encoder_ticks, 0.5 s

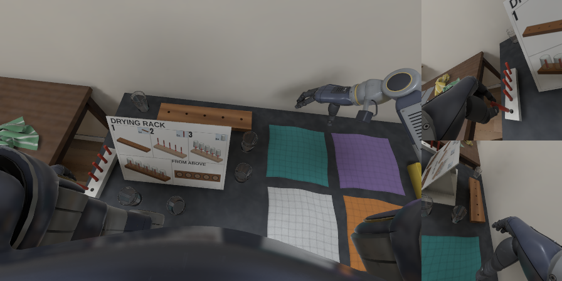R joints 71 61 -82 81 89 -69 -53, 494 -310 252, 0 -1 -100, 57 82 0, 96, tips 15 -12 123, 21 106 124, 4 106 125, -13 107 122, -28 104 102. L joints 86 -3 3 104 34 -85 -65, 198 494 150, 0 0 -100, -93 -38 0, 1, tips 15 -35 124, 17 -57 126, 6 -45 63, -10 -42 57, -22 -41 51. Torso joints 761. Base. Head 6 64. Camera 94 5 801, 43 4 -90, 10 -99 0
2861,2746,1116,2975,3058,1267,1447,96,15,-12,123,21,106,124,4,106,125,-13,107,122,-28,104,102,3029,2012,2077,3227,2435,1086,1308,1,15,-35,124,17,-57,126,6,-45,63,-10,-42,57,-22,-41,51,761,0,0,2048,2114,2778

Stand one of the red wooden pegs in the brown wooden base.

2861,2747,1116,2974,3058,1267,1447,96,15,-12,123,21,106,124,4,106,125,-13,107,122,-28,104,102,2990,2116,2068,3355,2426,907,1464,0,16,-44,122,18,-47,122,6,-45,63,-11,-42,57,-21,-41,51,761,0,0,2048,2114,2777
